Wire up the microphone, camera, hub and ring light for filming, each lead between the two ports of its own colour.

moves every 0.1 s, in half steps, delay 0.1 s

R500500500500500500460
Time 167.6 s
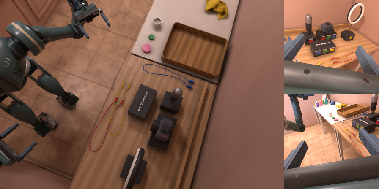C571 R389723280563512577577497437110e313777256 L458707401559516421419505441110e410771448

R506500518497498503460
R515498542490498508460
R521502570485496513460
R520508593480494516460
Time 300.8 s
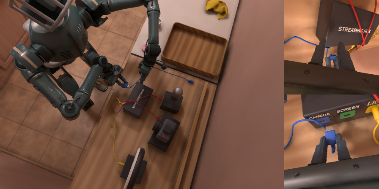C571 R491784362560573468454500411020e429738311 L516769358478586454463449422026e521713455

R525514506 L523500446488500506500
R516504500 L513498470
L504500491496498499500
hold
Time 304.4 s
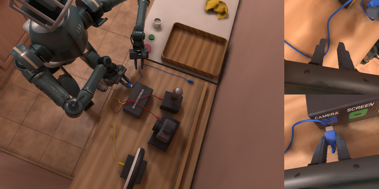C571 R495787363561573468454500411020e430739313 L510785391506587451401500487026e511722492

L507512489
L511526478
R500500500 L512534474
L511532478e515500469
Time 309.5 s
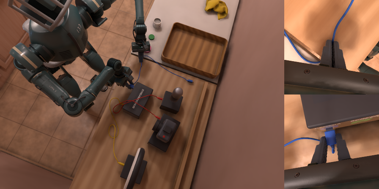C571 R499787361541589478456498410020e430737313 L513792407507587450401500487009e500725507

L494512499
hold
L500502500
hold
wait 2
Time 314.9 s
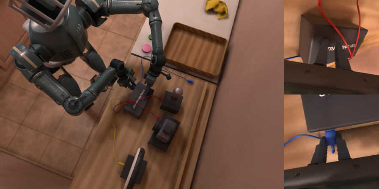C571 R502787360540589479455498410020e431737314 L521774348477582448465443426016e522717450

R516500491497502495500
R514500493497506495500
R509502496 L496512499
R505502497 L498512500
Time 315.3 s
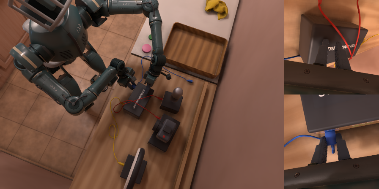C571 R502787360540589477453498412020e432737315 L521774348476582448465443426016e522717450

R502500500
R500500502 L500512500
R498500502
hold
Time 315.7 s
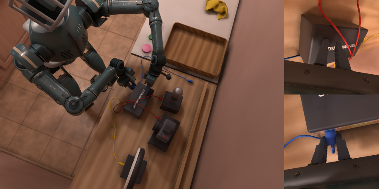C571 R502787360541588476453498412020e432737315 L521774348476582448465442426015e522717450

hold
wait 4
R498500502500500500518
hold
hold
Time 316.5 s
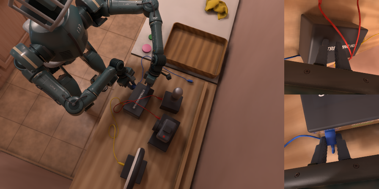C571 R501787360541588476453498412029e432737315 L521774348476582448465442426015e522717450

hold
R496492501 L500498500
R488472506 L500474500
R483450511 L507446516502498500500
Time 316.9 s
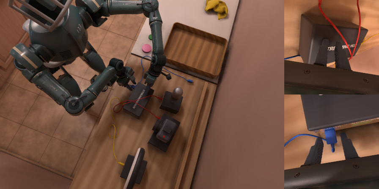C571 R501786360541588476453498412038e432736314 L521774348476582448465443426016e522716450

R483430511 L520432546506494499500
R490428506 L532440575511490498500
R498436502 L539454591515486499500
R500458500 L541466598515486499500
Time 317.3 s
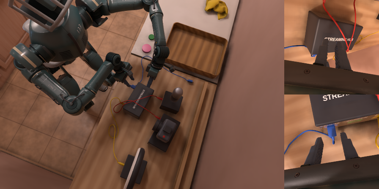C571 R498772362541588477453498412038e432729314 L525761359479585451469447421016e520710461

R500480500 L543474600516486500500
L542480602516484502500e483488566
L542486604516484502500
L542490604518484502500
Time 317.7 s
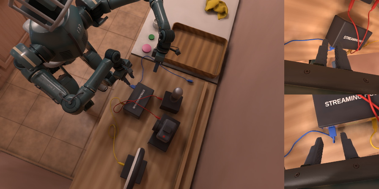C571 R498768362541588477453498412038e432727314 L533756378483589458478455414016e518709472

L544494604518484502500
L544496604518482502500
L543500606518482502500
L544504604518484504500
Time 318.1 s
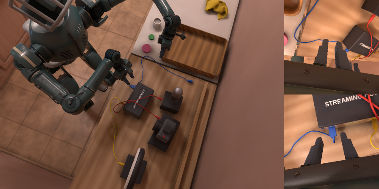C571 R498768362541588477453498412038e432727314 L542754401487593467490466407016e514710485

L542506604518484504500
L542510604518482504500
L542512604517482506500e484504527
L542514604517484506500
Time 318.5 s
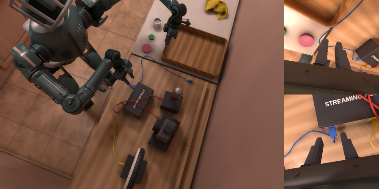C571 R498768362541588477453498412038e432727314 L552756426487597478505479402016e509713494

L540516602515484506500
L540524603515484506500
L538528601515486507500
L537532597513486507500
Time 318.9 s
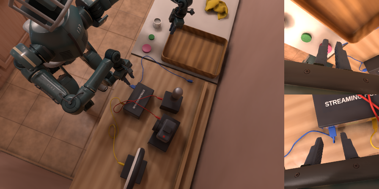C571 R498768362541588477453498412038e432727314 L560760448484598487517490402016e507716497

L536536592513486505500
L531536579511490505500
L522530556507492504500
L513520532
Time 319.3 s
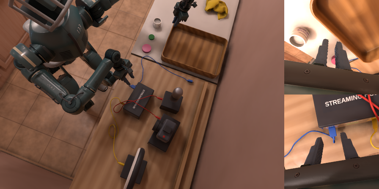C571 R498768362541588476453498412038e432727314 L567767467480598493526499403016e508717497

L505508513
L502502502502500500500
hold
hold
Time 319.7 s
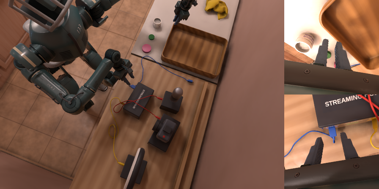C571 R498768362541588476453498412038e432727314 L568769470480598494527500404016e508718497

B501501497
B502503487
B504505472
B507508457
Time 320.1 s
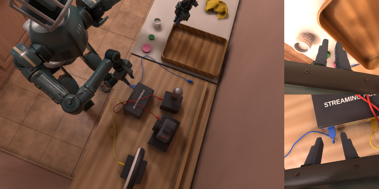C571 R498768361541588476452498412038e431727314 L569769467480598495526500403016e510718495

B510510445
B512512435
B512514429
B513514426
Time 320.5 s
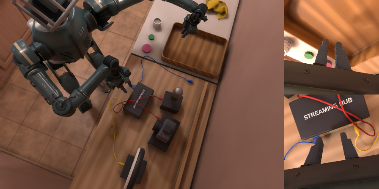C571 R493768344536588469437498422038e417727310 L582769436479598499508500400016e531717471

B513514426
B512513430
B511512436
B509510445
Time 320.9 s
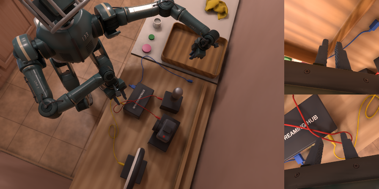C571 R483768327529588462422498438038e402727309 L590769398479598503487500401016e548717443

B507508458
B505505472
B502503487
hold
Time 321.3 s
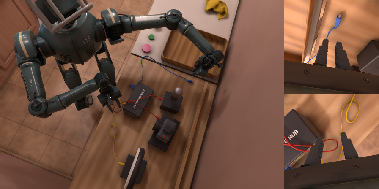C571 R477768318524588459415498447038e396727310 L591769377480598506475501403016e553717430

hold
hold
hold
hold
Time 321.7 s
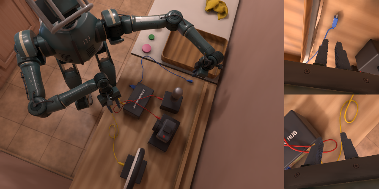C571 R477768319524588459415498447038e396727310 L591769377480598505476500403016e553718430

hold
L500524500500500500513
L500548498
L500556498
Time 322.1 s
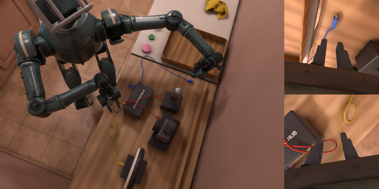C571 R477768319524588459415498447038e396727310 L591774377480598505476500403029e553719430

L500548498
L498528500
hold
hold
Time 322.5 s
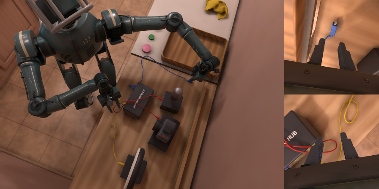C571 R477768319524588459415498447038e396727310 L591780376480598505475500403029e553720430

hold
hold
hold
L500500502
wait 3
L509514496500500500505
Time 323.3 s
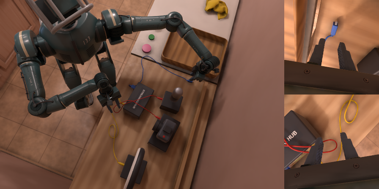C571 R477768319524588459415498447038e396727310 L591780377480598505476500403029e553720430

L520530492
L525542491500500500500
L523544491
L516540493
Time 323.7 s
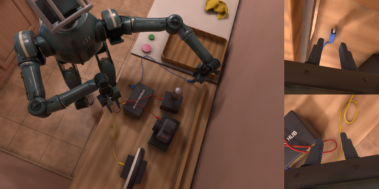C571 R477768319524588459415498447038e396727310 L594786375480598505476500403034e553721425

L509532498
L502526498
L500524500
hold
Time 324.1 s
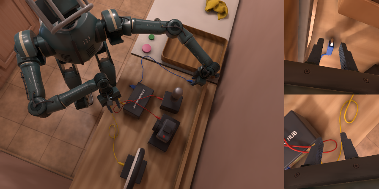C571 R477768319524588459415498447038e396727310 L596794375480598505475500403034e553723421

L500504500
L500500500
hold
L500500500500500500466
hold
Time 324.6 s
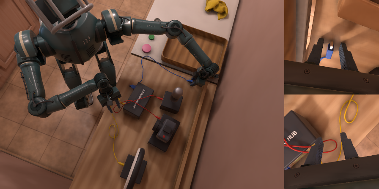C571 R477768319524588459415498447038e396727310 L596795375480598505475500403034e553724421

hold
hold
hold
hold
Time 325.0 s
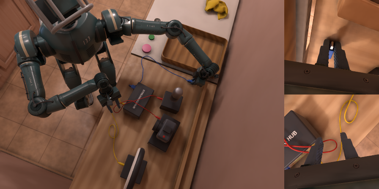C571 R477768319524588459415498447038e396727310 L596795375480598505475500403011e553724421

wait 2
L500474500
L492448498498502500500
L467432490494510501500
L440430484489520502500
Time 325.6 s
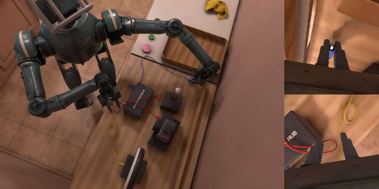C571 R477768319524588459415498447038e396727310 L595788374480598504474499403011e553721426

L425430479485528501500
L421430478485530503500
L421432478485530505500
L419436475484532507500
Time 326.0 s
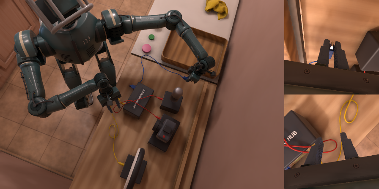C571 R477768319524588459415498447038e396727310 L580773370480598498456489411011e552721436

L418438473484532507500
L420440474484532507500
L420444474484532509500
R502498500 L420448474483534511500e499488494
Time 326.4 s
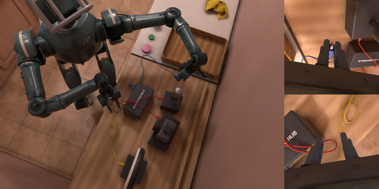C571 R477768319524588459415498447038e396727310 L565761365476597492439479424011e552720438

R505484505504502493500 L420450472485532511500e500482490
R510466509507506485500 L421452470485532511500
R517450514509510479500 L419454469487532511500
R523442517510512474500 L417456467487532513500
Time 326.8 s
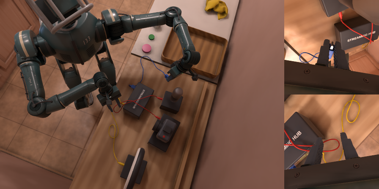C571 R479763320529588461414506449038e396726310 L545749358466593488423465446011e552716435

R526442522511512470500 L416458462489532514500
R526444520510514467500 L415460460489532514500
R528446523508514467500 L414462454489532514500e497470448
R530450523508512467500 L418464446490532516500e494466437
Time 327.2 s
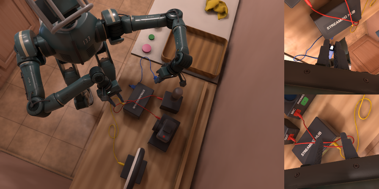C571 R484751324545582464413529459038e396726310 L527740349455589490417454469011e552711426

R532452524506512466500 L431468435492530517500e489466422
R533454524504514466500 L447476426493528515500
R533456524501514467500 L476486435493522511500
R535458526501512467500 L501494451496514507500
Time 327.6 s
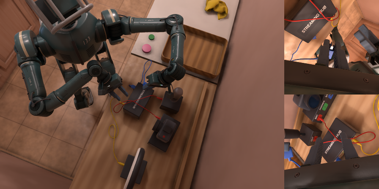C571 R490742329558572462419549468038e398726311 L515734337445583495417445488011e550706412

R537458529499512467500 L510498474499506506500
R538462531497514467500 L506500491500502502500
R540466532495514468500
R542470532495512470500
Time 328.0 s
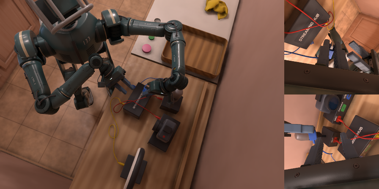C571 R499732336571554455432569476038e407726315 L515734330442581498419442495011e549706405

R537480529496510474500e534484520
R528490523496508481500e522472513 L500500500
R516496512496504489500e512476509
L500500500
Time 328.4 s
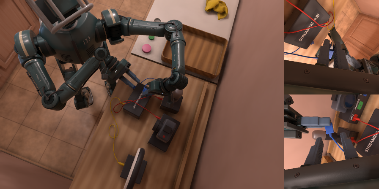C571 R506728342576540448443579478038e412722318 L515734330442581498419442495011e549705405

hold
hold
hold
hold
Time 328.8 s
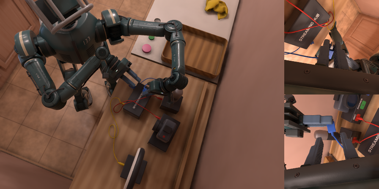C571 R506728342576539448443579477038e412722318 L515734330442581498419442495011e549705405

B502498502
B506493508
B512487515
R498500498 B518481521
B523476526
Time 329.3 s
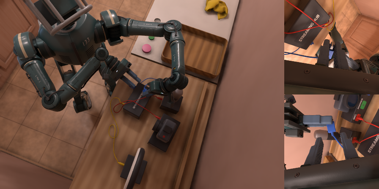C571 R506728340577539450444579475038e413722312 L516734329442581496419442492011e546706404

B527472532
B531469536
B533467539
B535466540
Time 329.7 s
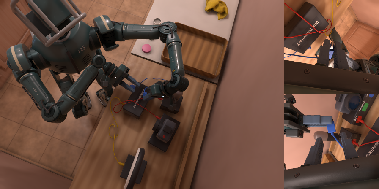C571 R506728333582539458447579470038e416722295 L517734323443581490420442485011e539706401

B535465540
B534466540
B532468538
B529470535
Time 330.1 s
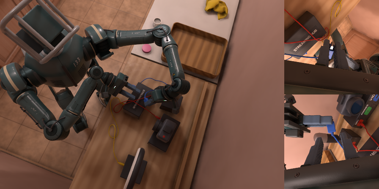C571 R507728325586539468451579464038e423722277 L519734316444581484423442475011e532706396

B525474530
B521479524
B516484518
B510489512
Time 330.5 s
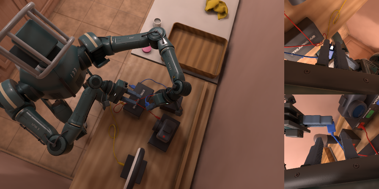C571 R508728319589539476454579460038e427722266 L521734312446581479425442469011e528706393

hold
hold
hold
hold
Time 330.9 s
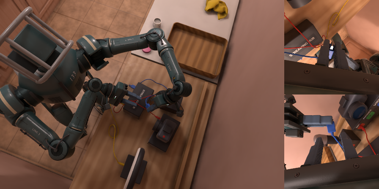C571 R508728318589539477454579459038e428722265 L521734311446581478425442468011e527705392

hold
hold
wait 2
R500498500 L502500498
hold
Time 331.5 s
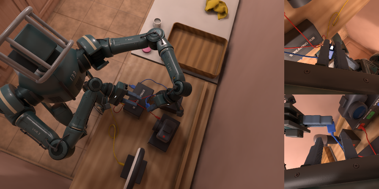C571 R508728318589539477454579459038e428722264 L521734311446581478425442468011e527706392

hold
hold
R520508494
R540518489
